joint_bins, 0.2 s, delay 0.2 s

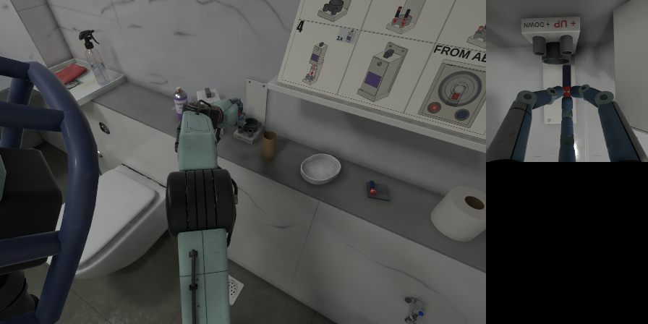R joints -23 20 77 -79 40 32, 738 130 117, 86 -28 -43, 48 74 47, 7, tips 0 -14 146, 12 6 146, -6 4 144. Torso joints 21. Base. Camera -9 -57 642, 69 16 -71, 23 -97 0

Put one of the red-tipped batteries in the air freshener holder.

128 128 129 127 128 129 0 128 126 129 130 130 129 126 130 129 128 128 128 128
